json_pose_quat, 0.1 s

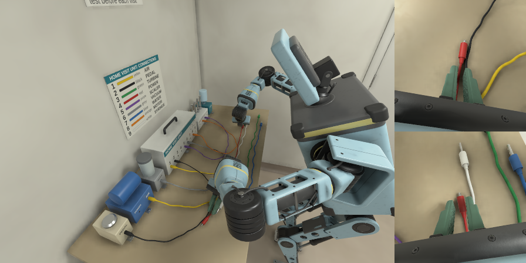R 442 -345 34, -2 -64 -77, -100 3 0, 20. L 447 341 23, 23 61 -76, 94 -35 0, 11. Base. Camera 284 757 729, 35 -75 -56, -93 -37 -9
{"right": {"position": [0.442, -0.345, 0.034], "rotation": [0.247, 0.655, -0.673, 0.238], "gripper": 0.020}, "left": {"position": [0.447, 0.341, 0.023], "rotation": [0.201, -0.770, -0.534, -0.286], "gripper": 0.011}, "base": [0.000, 0.000, 0.000]}

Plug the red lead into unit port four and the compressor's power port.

{"right": {"position": [0.442, -0.348, 0.019], "rotation": [0.246, 0.656, -0.673, 0.239]}, "left": {"position": [0.447, 0.341, 0.016], "rotation": [0.201, -0.771, -0.533, -0.286], "gripper": 0.021}}
